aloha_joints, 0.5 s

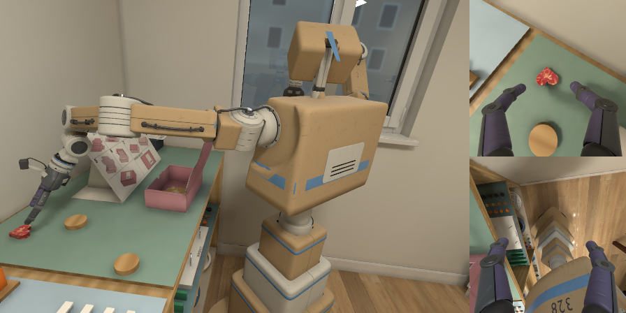R joints 151 29 -112 118 -72 51 -42, 292 -206 298, -3 3 -100, -76 -65 0, 126, tips 0 -75 146, 0 74 147. L joints 110 71 -127 62 -67 -20 -104, 345 772 82, 5 57 -82, 100 -8 0, 74, tips 0 46 146, 0 -45 146. Torso joints 483. Base. Camera -445 662 530, 74 -57 -37, -58 -81 8
[1.919, 1.241, -2.215, 1.087, -1.171, -0.349, -1.813, 0.59, 0.000, 0.046, 0.146, 0.000, -0.045, 0.146, 2.644, 0.509, -1.947, 2.065, -1.254, 0.896, -0.741, 1.00, 0.000, -0.075, 0.146, 0.000, 0.074, 0.147, 0.483, 0.000, 0.000, 0.000]

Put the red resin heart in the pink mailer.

[1.655, 1.194, -2.102, 0.898, -1.004, -0.274, -1.891, 0.59, 0.000, 0.046, 0.146, 0.000, -0.045, 0.146, 2.639, 0.511, -1.942, 2.065, -1.259, 0.895, -0.742, 1.00, 0.000, -0.075, 0.146, 0.000, 0.074, 0.147, 0.483, 0.000, 0.000, 0.000]
